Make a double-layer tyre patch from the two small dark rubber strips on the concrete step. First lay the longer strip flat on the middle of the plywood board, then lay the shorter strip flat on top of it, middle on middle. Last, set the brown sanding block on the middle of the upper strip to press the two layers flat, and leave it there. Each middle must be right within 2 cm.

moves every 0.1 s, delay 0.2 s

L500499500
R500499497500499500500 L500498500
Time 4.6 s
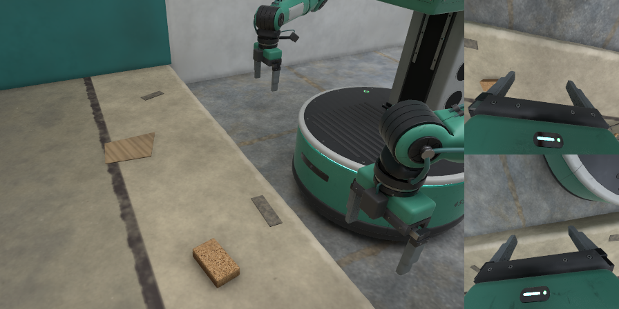C535 R528622537500600501542501409110e578565615 L561613352500600500542500409110e654556352

R500498492500496500500 L500496500
R500495482500492500500 L500492501
R499493471500488500500 L501487501
R499492462500484500500 L501484500
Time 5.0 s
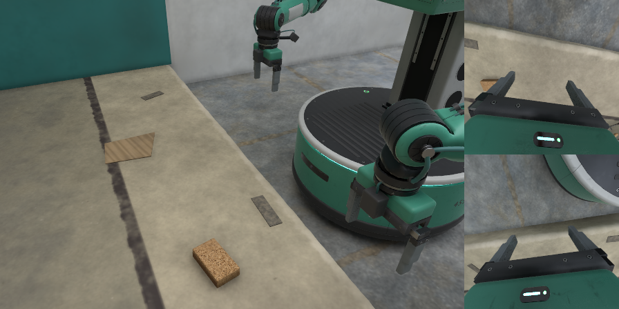C535 R528621533500600501547501412110e575567613 L561611352500600500542500409110e654556351

R498491457500482500460 L500482500
R498490455499481500460 L500481500
R499490454499481500460 L500480500
R499490454500481500477 L500480501
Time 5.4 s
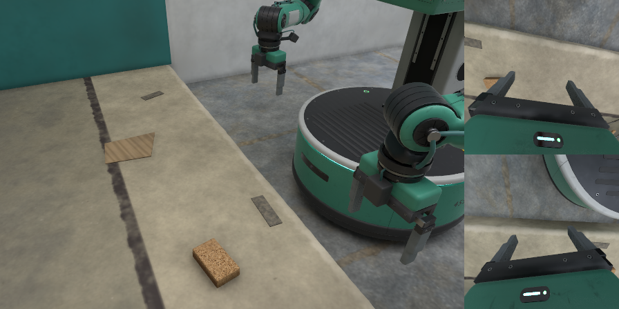C535 R527618516500600501567501426085e564576600 L561604352500600499542500409110e654554350

R499490454500480500500 L500481501
R498490454500480500500 L500481500
R499490454500481500500 L501480500
R499490454499481500500e466503459 L500481500
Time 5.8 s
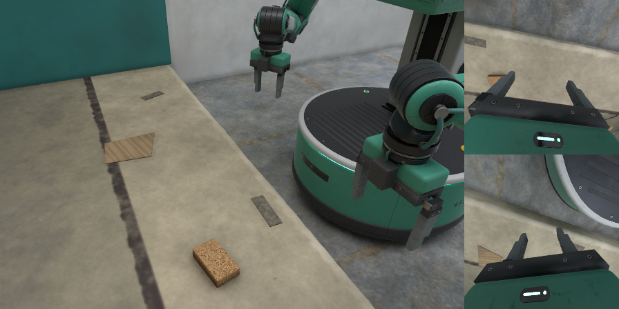C535 R527614497499600501585501448062e552582582 L561597352500600500542500409110e653551348

R499490455499481500500e453491464 L500481501
R498490455500481500500e444481465 L500482501
R498490455500481500500e443476462 L501484501
R499490455499481499500e446472460 L500489501
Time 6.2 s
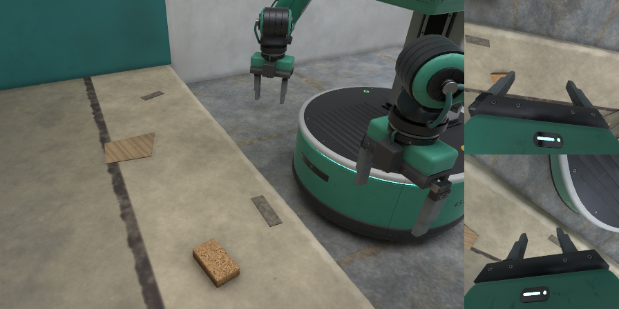C535 R526610477499600501596501473062e534580566 L561589352500600499542500409110e653549346

R499490455499481499500e457475458 L500492501
R498490455499481499500 L500495500
R499490455500481500500
R499490454500481500500
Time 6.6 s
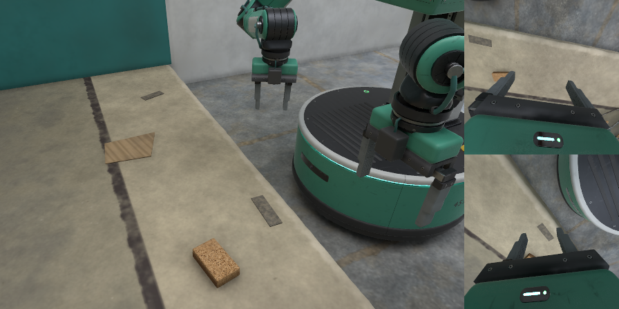C535 R526606458500600501600500500062e517570548 L561586352500600500542500409110e652548346

R499490454499481500500
R498491458499482500500
R499491465500485500500
R499493474500489500500
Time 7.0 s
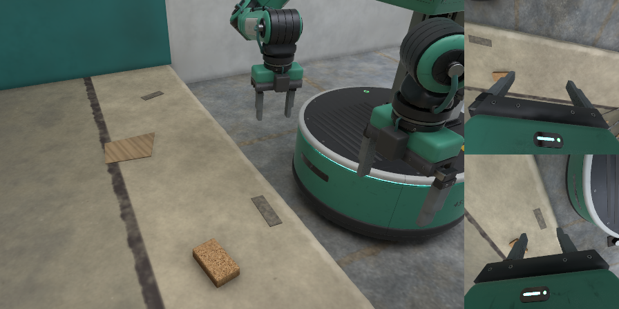C535 R525603439500600501596500527062e513566529 L561586352500600500542500409110e652548346

R500496483499493500500
R500498491499496500500
R500498497
hold
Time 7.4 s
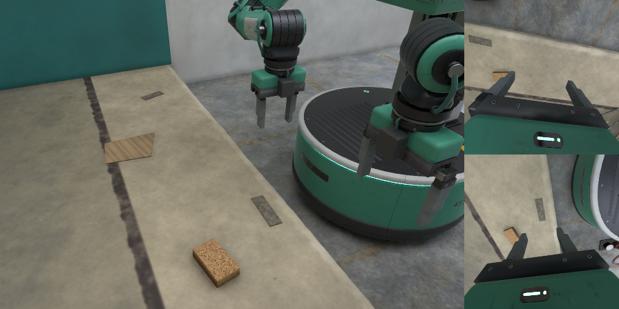C535 R525601431500600501592500539062e512563521 L561586352500600500542500409110e652548346

hold
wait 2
L501498501
R500498501 L501497501
hold
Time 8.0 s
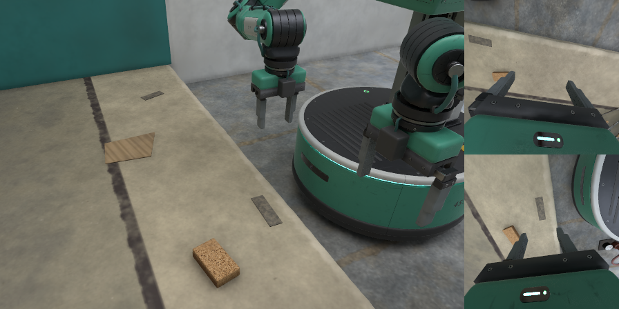C535 R525601431500600501592500539062e512563521 L561586352500600500542500409110e652548346

hold
L500499501
hold
R501500501
R501502501 L500501501
R500506501e500506499 L500506501e499508501
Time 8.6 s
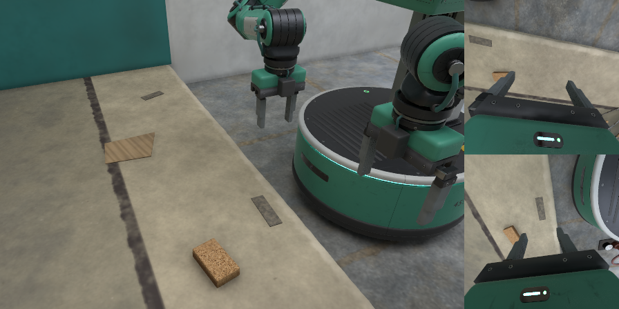C535 R525601431500600500592500539062e512563521 L561586352500600500542500409110e652548346

R500511500e499512499 L500511500e499514500
R500516500e499518499 L500516500e499519500
R500520500e500520499 L500519500e500521500
R500523501e501522500 L501523501e500523501
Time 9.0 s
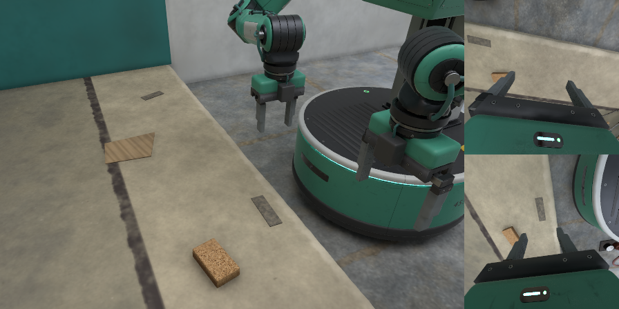C535 R525606431500600501592500539062e512567521 L561590352500600500542500409110e652553346

R500526501e501523501 L501526501e500523501
R500524501e501523500 L500523501e500523501
R500521500e500521499 L500520501e499522500
R501519500e500521499 L500519501e499522500
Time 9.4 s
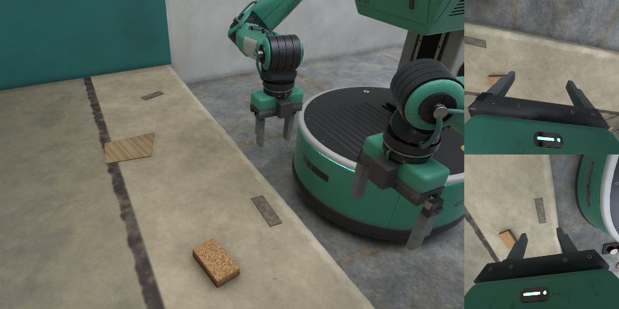C535 R525616431500600501592500539062e512576521 L561601352500600500542500409110e652562346

R501520500e500522499 L501520500e500522500
R500521501e500522500 L500521500e500523500
R500522501e500522500 L500521500e499523500
R500521501e500522500 L500520501e499523500
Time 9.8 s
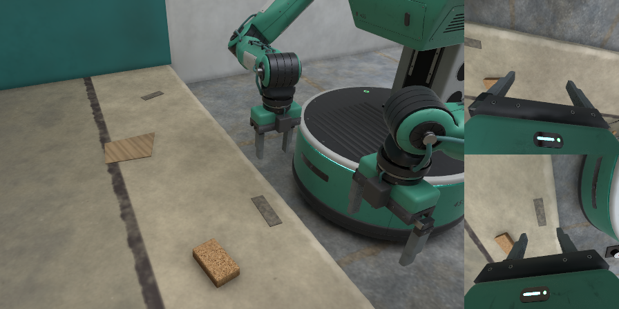C535 R525625431500600500592500539062e512585521 L561610352500600500542500409110e652571346

R500521500e500522499 L500521501e500523500
R500521500e500522499 L500521501e500522500
R500521500e500522499 L501521500e500522500
R501521501e501522500 L501520500e500523500
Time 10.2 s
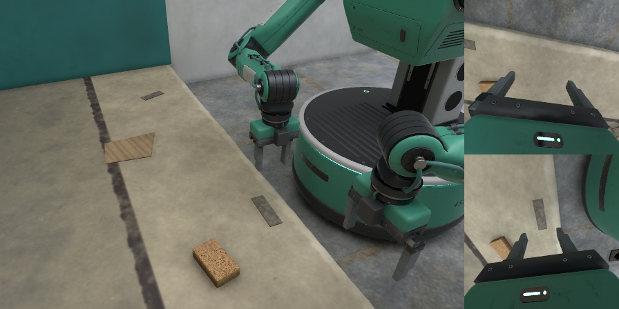C535 R525634431500600500592500539062e512595521 L561619352500600500542500409110e652581346

R500521501e501522500 L500521500e499523501
R500520501e500521500 L500520501e499522500
R500520500e500521499 L500520501e499522500
R500520500e500521499 L500519500e499522500
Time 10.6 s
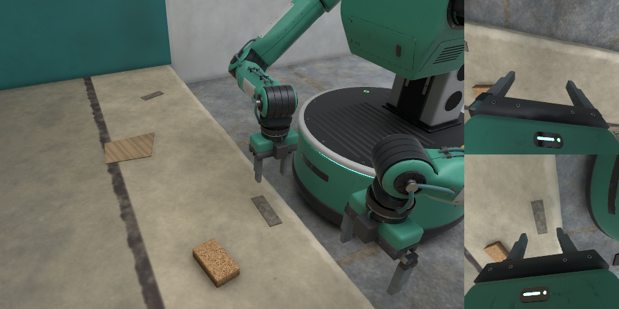C535 R525643431500600501592500539062e512604521 L561628352500600500542500409110e652590346

R500520500e500522499 L500519500e499522500
R500521500e500522500 L500521500e500522500
R500521500e500522500 L500521501e500522500
R500521501e500522500 L500521501e500522500
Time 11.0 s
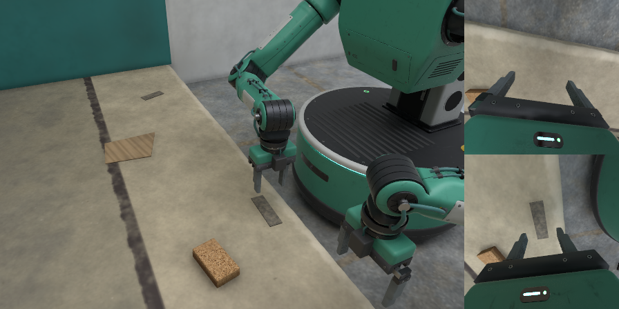C535 R525652431500600500592500539062e512613521 L561637352500600500542500409110e652599346

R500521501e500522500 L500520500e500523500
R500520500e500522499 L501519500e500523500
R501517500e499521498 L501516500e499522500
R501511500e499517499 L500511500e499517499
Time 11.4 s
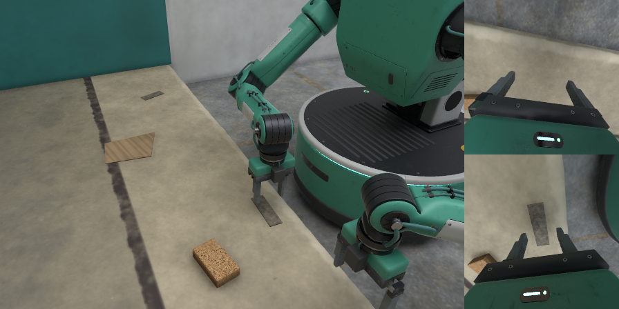C535 R525662431500600501592500539062e512622521 L561646352500600500542500409110e652608346

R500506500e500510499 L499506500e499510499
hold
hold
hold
